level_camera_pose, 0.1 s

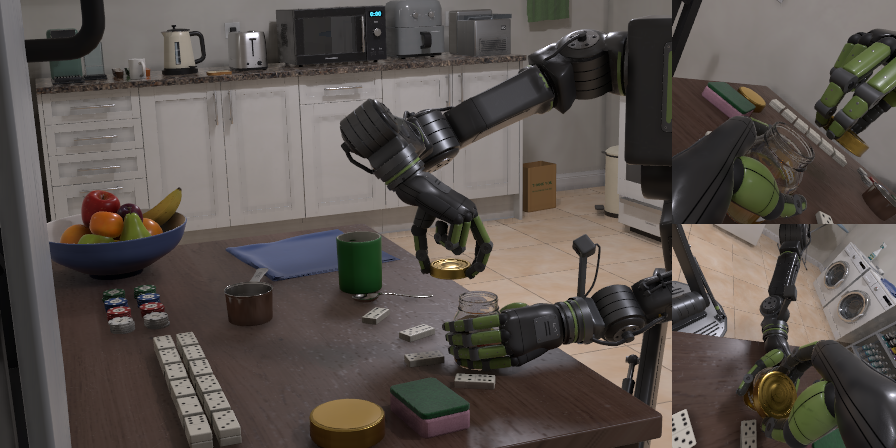R 143 372 1263, 0 100 1, 96 0 -28, 50, tips 17 13 124, 24 80 125, 6 77 125, -10 43 56, -22 42 51. L 153 459 1253, -88 19 44, 47 13 87, 43, tips 15 -12 126, 21 -74 124, 5 -66 125, -12 -72 122, -27 -79 109. Camera 507, -1 24 97, 100 4 0
R536593566500600501596500472050t500500500i500500500m500500500r500500500l500500500 L538615563412519544547513587043t500500500i500500500m500500500r500500500l500500500

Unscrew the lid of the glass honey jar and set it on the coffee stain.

R529593570501600501590500456035t502539488i498479496m500481494l501500500 L539615563412519544547512587028t500468496i499516498m500509497r500507498l502504500
